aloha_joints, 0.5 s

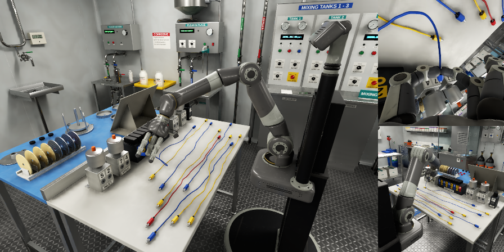R joints -6 24 20 93 16 52 -123, 619 367 111, 15 58 -80, -46 76 46, 0, tips 0 -14 158, 30 105 171, 0 9 161, -30 108 169. Torso joints 600. Base. Camera 48 1048 668, 41 -81 -42, -90 -45 -2
[-0.108, 0.412, 0.351, 1.627, 0.284, 0.904, -2.148, 0.00, 0.000, -0.014, 0.158, 0.030, 0.105, 0.171, 0.000, 0.009, 0.161, -0.030, 0.108, 0.169, 0.600, 0.000, 0.000, 0.000]

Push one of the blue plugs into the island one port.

[-0.035, 0.332, 0.327, 1.814, 0.507, 0.745, -1.995, 0.00, 0.000, -0.011, 0.157, 0.030, 0.106, 0.171, 0.000, 0.005, 0.158, -0.030, 0.106, 0.171, 0.600, 0.000, 0.000, 0.000]
